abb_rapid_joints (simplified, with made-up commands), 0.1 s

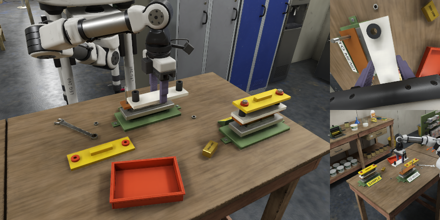R joints 51 115 -72 97 -63 103 -36, 701 30 988, 0 0 -100, 100 0 0, 52. Torso joints 472. Base. Camera 1266 -254 1343, -74 40 -55, 47 88 1
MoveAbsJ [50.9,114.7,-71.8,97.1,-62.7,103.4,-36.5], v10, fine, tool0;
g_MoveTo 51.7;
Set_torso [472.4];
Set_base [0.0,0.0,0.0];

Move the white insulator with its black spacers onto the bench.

MoveAbsJ [49.3,112.6,-75.0,96.2,-65.9,101.3,-37.6], v200, fine, tool0;
g_MoveTo 45.4;
